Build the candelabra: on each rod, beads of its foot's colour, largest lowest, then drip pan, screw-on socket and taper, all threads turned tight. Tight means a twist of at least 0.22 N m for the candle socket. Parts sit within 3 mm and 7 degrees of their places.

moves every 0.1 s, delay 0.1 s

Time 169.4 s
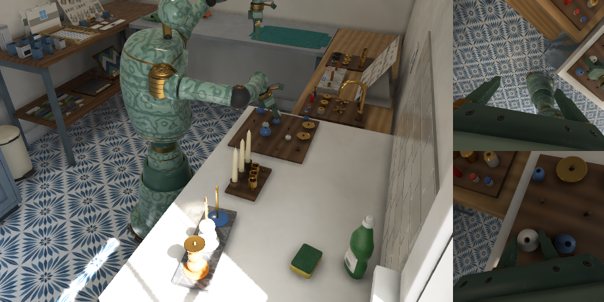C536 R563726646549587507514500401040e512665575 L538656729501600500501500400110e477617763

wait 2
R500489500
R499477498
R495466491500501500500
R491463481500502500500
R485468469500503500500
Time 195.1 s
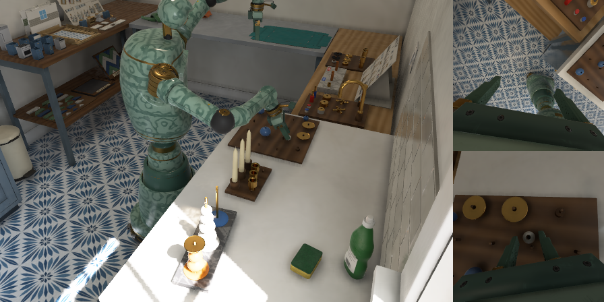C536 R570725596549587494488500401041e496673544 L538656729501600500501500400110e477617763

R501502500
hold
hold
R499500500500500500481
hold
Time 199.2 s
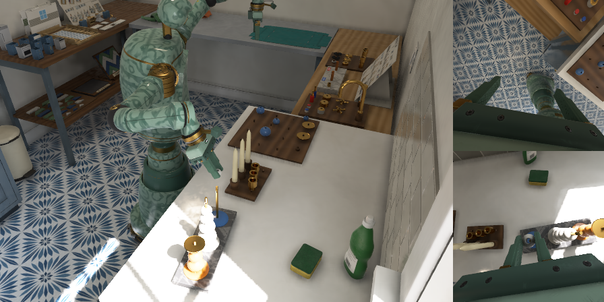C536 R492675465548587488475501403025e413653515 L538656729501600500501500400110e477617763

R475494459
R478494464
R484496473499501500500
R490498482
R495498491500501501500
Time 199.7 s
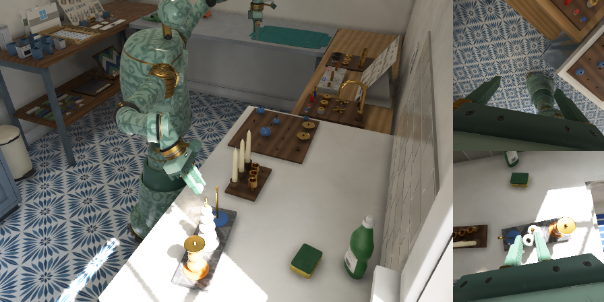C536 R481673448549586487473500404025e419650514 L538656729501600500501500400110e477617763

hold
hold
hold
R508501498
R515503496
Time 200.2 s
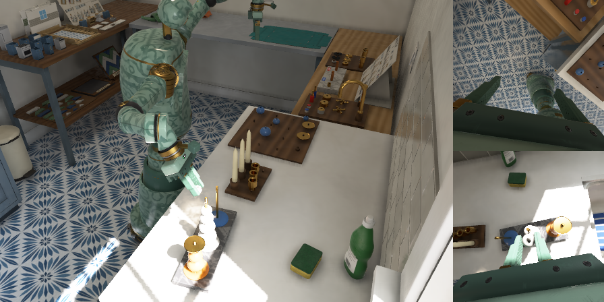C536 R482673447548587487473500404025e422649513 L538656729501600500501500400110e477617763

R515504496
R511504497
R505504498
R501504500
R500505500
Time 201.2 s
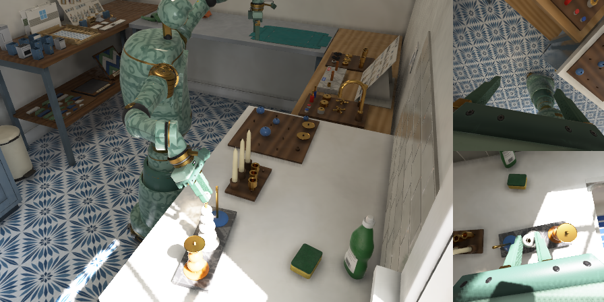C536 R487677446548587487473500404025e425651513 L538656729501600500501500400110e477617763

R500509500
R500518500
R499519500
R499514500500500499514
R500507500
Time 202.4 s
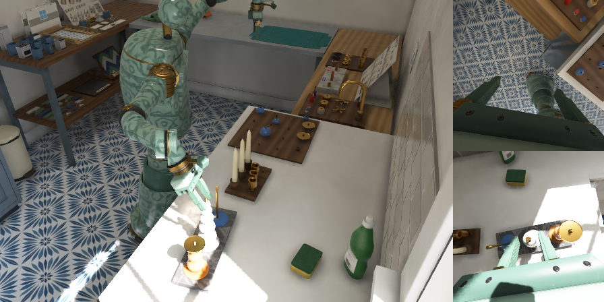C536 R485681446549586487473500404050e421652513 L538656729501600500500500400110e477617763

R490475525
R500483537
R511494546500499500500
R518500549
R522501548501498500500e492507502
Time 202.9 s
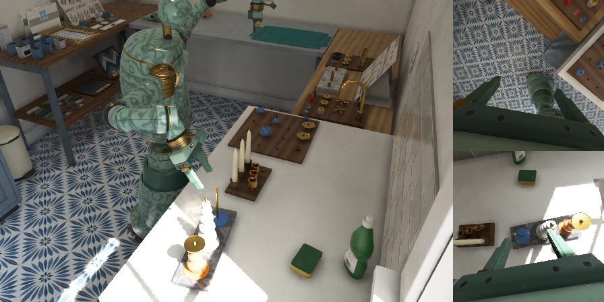C536 R487674466548586486473499404074e407652517 L538656729501600500501500400110e477617763

R525501547
R528501546501498500500
R529501546501498500500
R529500545501498500500
R529500545501498500500e518503494
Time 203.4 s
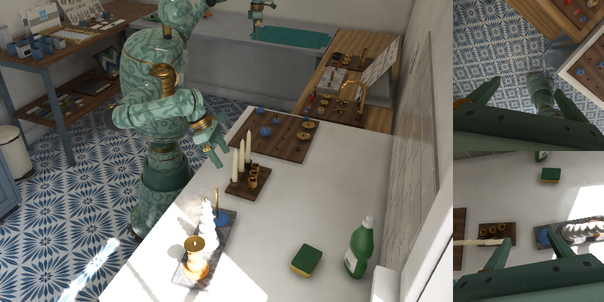C536 R502674491548587487476499403074e410653516 L538656729501600500501500400110e477617763

R529500544501498500500
R529500544
R529500544500498499500
R528499544
R528500543501498500500
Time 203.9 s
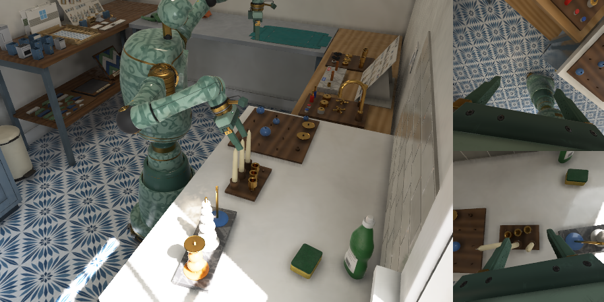C536 R517674516549587489478499402074e424654513 L538656729501600500501500400110e477617763

R528500543
R529500543500499500500
R529499543500498499500
R528499543
R528500544
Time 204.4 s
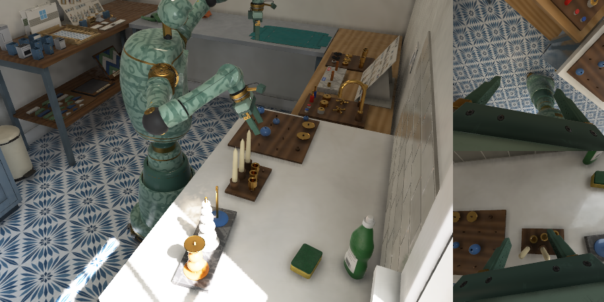C536 R533674540549587490481500402074e447655513 L538656729501600500501500400110e477617763

R528500544500498500500e548499511
R528500543
R528499543
R528500544500499500500
R529500543500498500500
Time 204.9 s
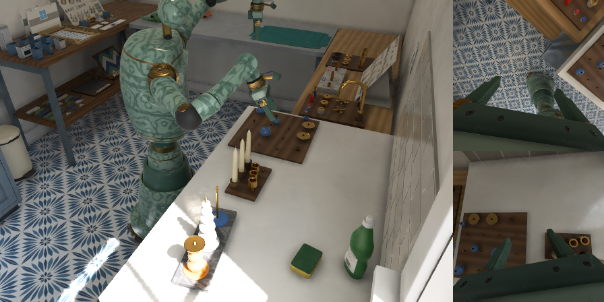C536 R549674564549587491483500401074e473654522 L538656729501600500501500400110e477617763

R529504542501498499500
R529509541501498499500
R528517538
R527524535500498500500e527506526
R526531530e521507522
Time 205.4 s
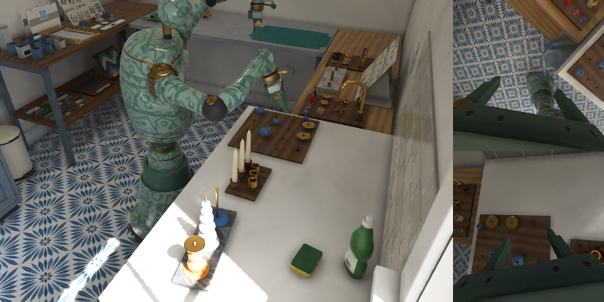C536 R565681586549587493486500401074e493656537 L538656729501600500501500400110e477617763

R524536524500499499500e515509517
R522542519500498499500e513514516
R520544516e510519515
R518542514e509521515
R516538512501499499500e508514514
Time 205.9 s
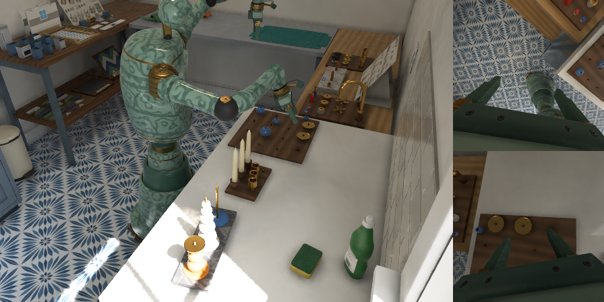C536 R577703597549587493488499401074e501663547 L538656729501600500501500400110e477617763

R512530508e505509510
R507519505
R503510502500499500500
hold
R499500499
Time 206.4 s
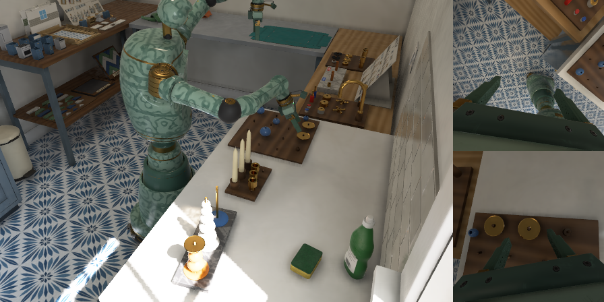C536 R581713600550587494489500401074e502666551 L538656729501600500501500400110e477617763

hold
hold
hold
R503507500
R508514499
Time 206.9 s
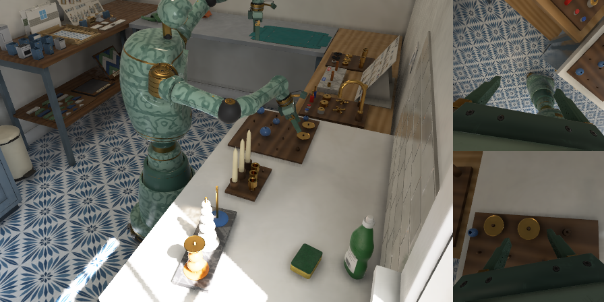C536 R581714600550587495489500401074e502667551 L538656729501600500501500400110e477617763

R510518499
R510518499
R510518499
R510516498
R507513499
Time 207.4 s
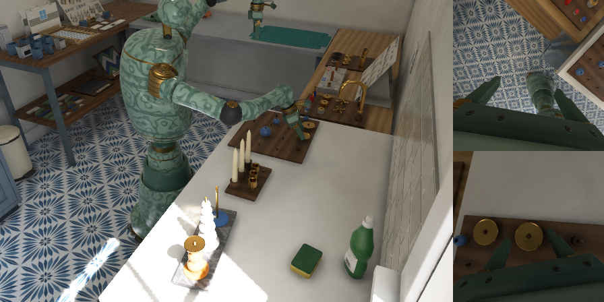C536 R587724599549587495489500401074e504672556 L538656729501600500501500400110e477617763

R504507499
R501503500
hold
hold
R499499500500500500482
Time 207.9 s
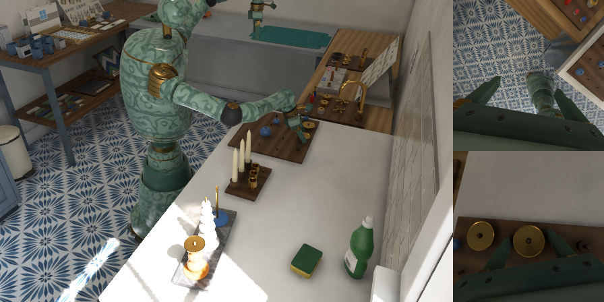C536 R589726599550587495489500401074e504674557 L538656729501600500501500400110e477617763

hold
R500499500
hold
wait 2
R499488500
R499475500
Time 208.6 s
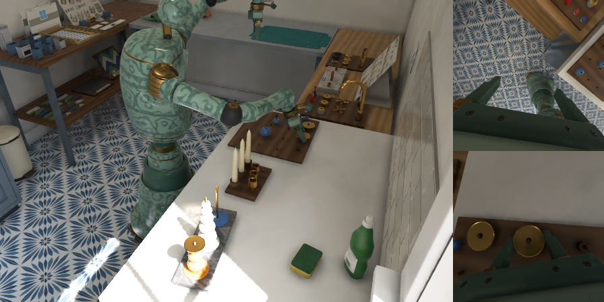C536 R589726599549587494489500401058e504673557 L538656729501600500501500400110e477617763

R500462499
R500453499
R499448498
R499446497
R499445497500498500500
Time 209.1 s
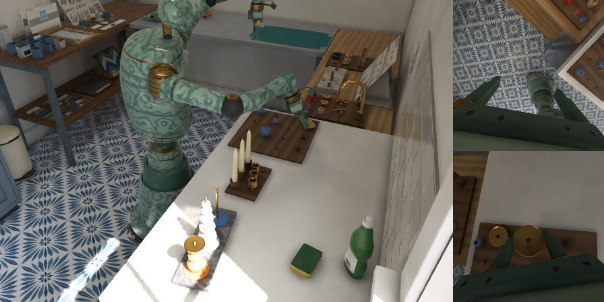C536 R588702598550587495489500401058e505659555 L538656729501600500501500400110e477617763

R499446495500496500500
R499447492500495500500
R498448487500494500500
R496455476500494500500
R494465464500494500500
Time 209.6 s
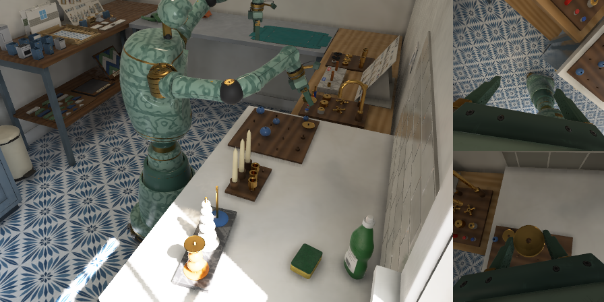C536 R588673594550587499498500400058e502645552 L538656729501600500501500400110e477617763

R492476455500493500500
R491487450500493500500
R491496448500494500500
R491502449500494500500
R491511450500493500500
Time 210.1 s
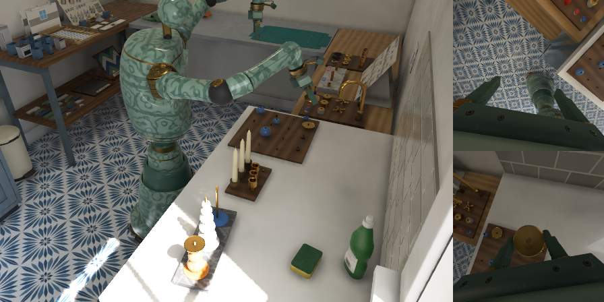C536 R584665568550587505511500401058e492644538 L538656729501600500501500400110e477617763

R492521453500493500500
R493530461500494500500
R494535470499495500500
R496531481499496500500
R497524489500497500500
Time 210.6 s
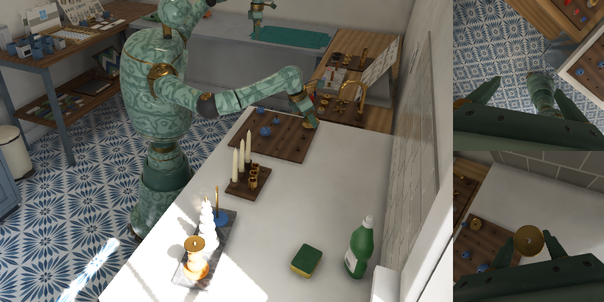C536 R580680546548587511523500403058e484652529 L538656729501600500501500400110e477617763

R498513495
hold
hold
hold
hold
B500500499
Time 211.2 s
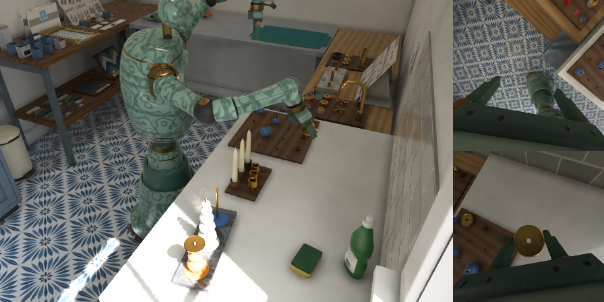C536 R580684544548587512524500403058e483654528 L538656729501600500501500400110e477617763

B500502492
B501504480
B502507466
B502510453
B502513442
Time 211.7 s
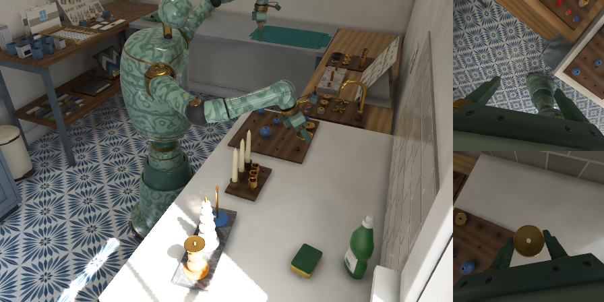C536 R569684532549587507515500401058e471654525 L546656720501600500491500400110e488617760

B503514434
B503515430
B503515428
B503514429
B503514434
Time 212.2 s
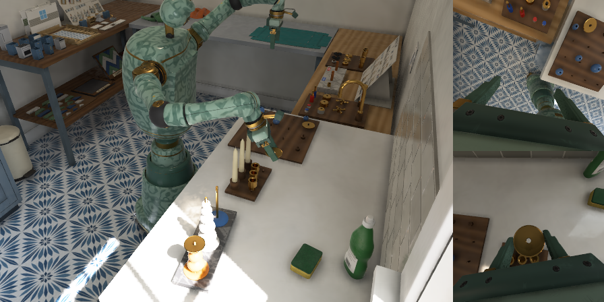C536 R535684504549587494488500401058e439654524 L562656692501600500465500406110e517617745

B502513442
B502510452
B501507464
B501504478
B500502491
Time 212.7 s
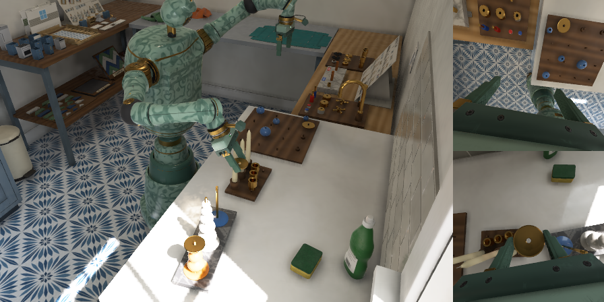C536 R510684492548587486472500404058e419654527 L568656672501600500450500413110e532617733

hold
hold
hold
hold
L499499500
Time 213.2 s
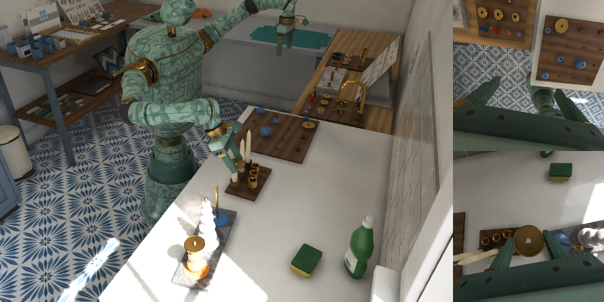C536 R510684492548587486472500404058e418654527 L568656672501600500450500414110e532617733

R499493501e500496501 L499494501e499495500
R499486501e500489502 L499487501e497487500
R499479501e500482503 L498480501e496480500
R499475501e501477504 L498475501e495477499
R499473500e501476504 L499473501e495476498
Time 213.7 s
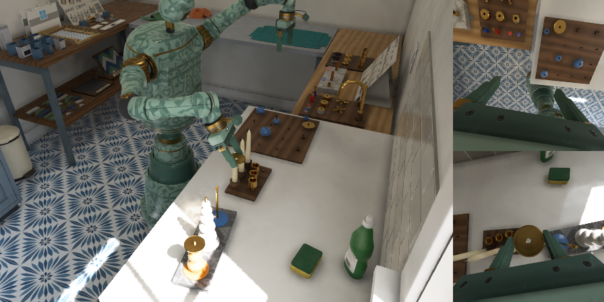C536 R510676492548587486472500404058e419647529 L567648673501600500450500413110e530609733

R499475500e501477504 L500475500e496477498
R500477500e501478504 L500478500e497478498
R500479501e501478503 L500479500e497479499
R499479501e500479503 L500480500e497480499
R500480500e501480503 L500480500e497480499
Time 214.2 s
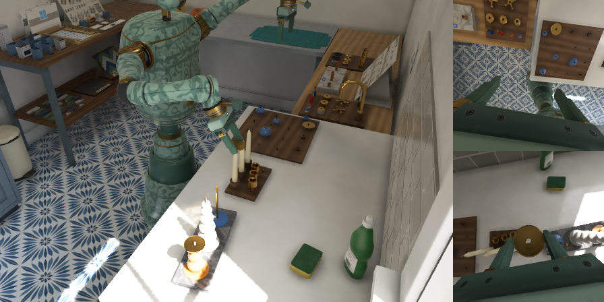C536 R510663493548587486472500404058e420634531 L568635673501600500450500414110e529597731

R500481500e501480503 L500481500e498481500
R500481500e500479503 L500481500e499481500
R500483500e500479503 L500483500e499481500
R500489500e500485502 L500489500e500486500
R500496500
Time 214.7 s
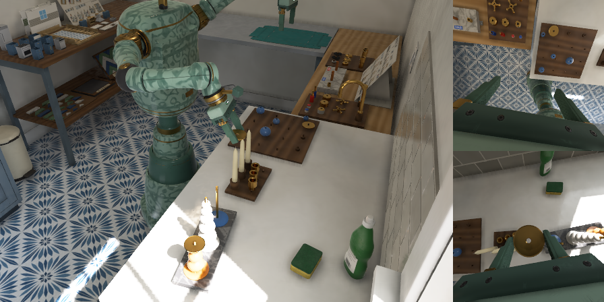C536 R510654492548587486472500404058e421623532 L568626672501600500450500414110e528587730

hold
hold
hold
hold
B500499502
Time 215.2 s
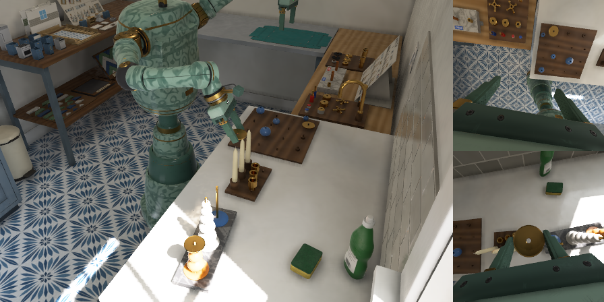C536 R510654492548587486472500404058e421623532 L568626672501600500450500414110e528587731

B500496511
B500490528
B500484544
B500480555
B500478561
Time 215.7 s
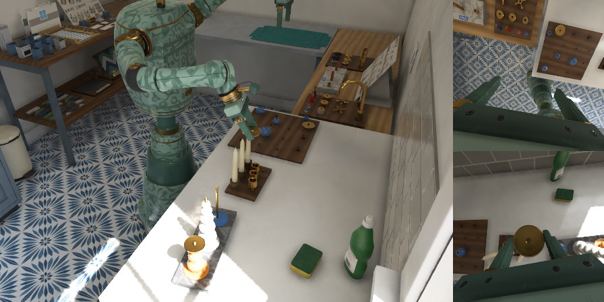C536 R527654498549587492484500401058e434623527 L563626684501600500461500408110e516587737

B500479560
B500482551
B500487537
B500493520
hold
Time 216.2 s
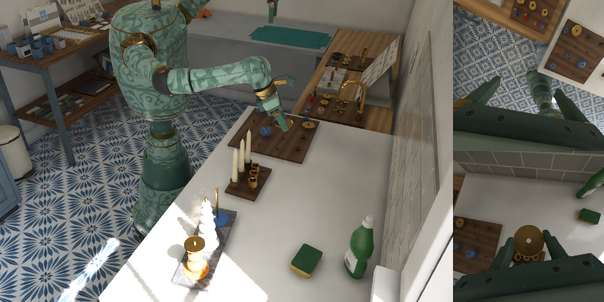C536 R550654510550587500500500400058e453623523 L554626699501600500477500403110e499587744

hold
hold
hold
R498500499
R492501494500501500500
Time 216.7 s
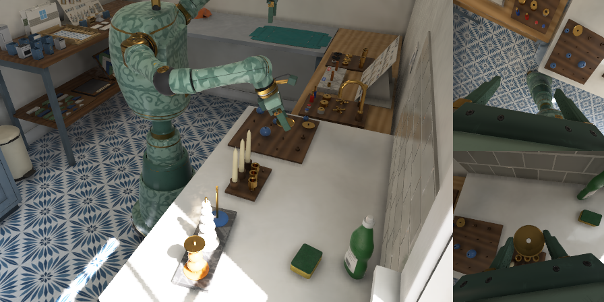C536 R550654510550587500500500400058e452623523 L554626699501600500476500403110e499587744

R484503489500502500500
R475506481500504500500
R467508474500505500500
R462509471500506500500
R460510470500506500500
